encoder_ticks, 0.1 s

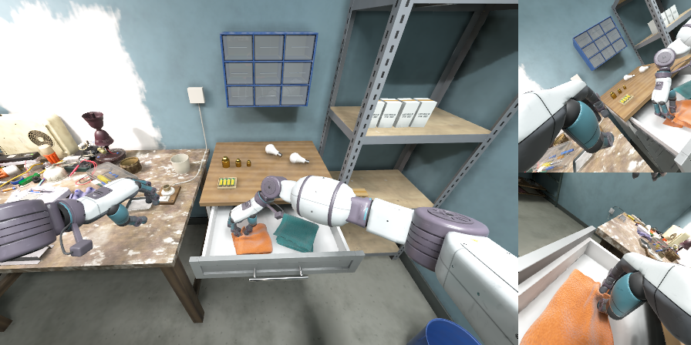R joints 90 26 -84 80 100 -51 -56, 714 68 727, 0 6 -100, -10 99 6, 11, tips 22 42 153, 29 74 154, 6 73 154. L joints 69 91 -58 137 24 -33 65, 604 321 982, 40 -12 -91, -87 26 -41, 36, tips 22 -30 153, 30 -86 154, 6 -87 154. Torso joints 435. Base. Head 0 37. Camera 224 0 1403, 80 0 -60, 0 -100 0
3077,2347,1087,2957,3188,1464,1412,11,22,42,153,29,74,154,6,73,154,2833,3083,1392,3603,2323,1671,2788,36,22,-30,153,30,-86,154,6,-87,154,435,0,0,2048,2048,2470

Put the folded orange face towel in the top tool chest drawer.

3070,2346,1095,2953,3199,1464,1403,19,22,39,153,29,76,154,6,75,154,2833,3083,1392,3603,2323,1671,2788,36,22,-30,153,30,-86,154,5,-87,154,435,0,0,2048,2048,2470
